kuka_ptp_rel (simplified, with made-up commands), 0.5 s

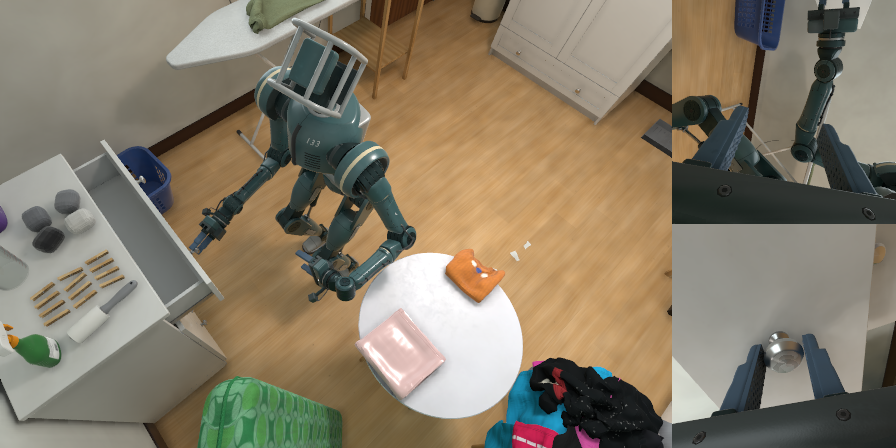R joints 4 -2 -18 93 -15 -17 -73, 577 -74 831, 96 23 -16, -17 0 -99, 35. L joints -17 30 19 113 103 -90 -171, 316 225 870, 14 -93 -35, -3 -36 93, 65. Torso joints 380. Base. Camera 590 684 2134, -32 -34 -88, -76 65 2

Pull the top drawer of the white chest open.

R: PTP_REL {A1 -7.45, A2 2.07, A3 -2.31, A4 8.31, A5 -6.90, A6 -1.26, A7 6.43}
R: GRIP(0.6)
L: PTP_REL {A1 0.13, A2 0.04, A3 -0.06, A4 0.01, A5 0.00, A6 0.02, A7 0.15}
